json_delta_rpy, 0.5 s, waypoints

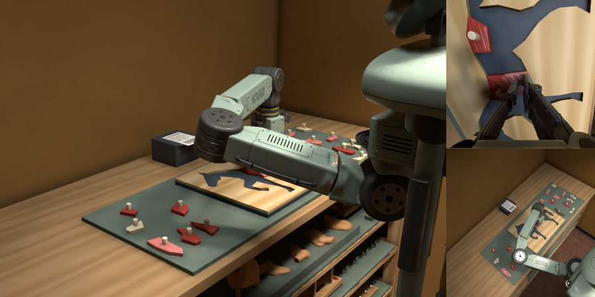R 646 -172 56, -1 0 -100, -98 18 1, 9. Base. Camera -169 979 617, 61 -72 -34, -76 -65 0

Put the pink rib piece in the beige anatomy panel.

{"arm": {"position": {"x": -0.9, "y": 2.2, "z": -5.1}, "rotation": {"roll": 0.0, "pitch": 0.0, "yaw": 0.5}, "grip": 0.00}}
